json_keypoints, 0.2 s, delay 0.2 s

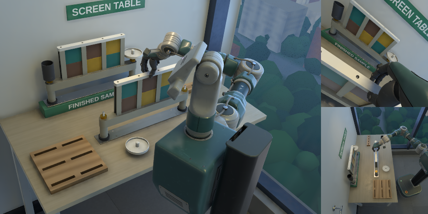R 532 -390 280, 5 0 -100, 96 -29 5, 19, tips 16 32 123, 26 66 125, 8 66 124, -10 43 56, -22 42 51. Base. Camera -298 678 1073, 47 -66 -58, -78 -62 7
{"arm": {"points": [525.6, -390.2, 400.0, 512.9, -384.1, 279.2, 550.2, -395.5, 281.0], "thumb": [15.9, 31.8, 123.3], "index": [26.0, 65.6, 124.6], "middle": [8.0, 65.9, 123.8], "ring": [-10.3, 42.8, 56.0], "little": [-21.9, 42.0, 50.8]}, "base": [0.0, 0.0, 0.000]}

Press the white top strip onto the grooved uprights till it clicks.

{"arm": {"points": [530.2, -389.7, 403.8, 521.3, -385.8, 283.6, 544.4, -392.7, 284.1], "thumb": [21.4, 74.3, 99.7], "index": [21.0, 42.6, 115.7], "middle": [5.4, 44.6, 114.8], "ring": [-10.4, 43.0, 55.7], "little": [-21.3, 41.2, 51.5]}, "base": [0.0, 0.0, 0.001]}
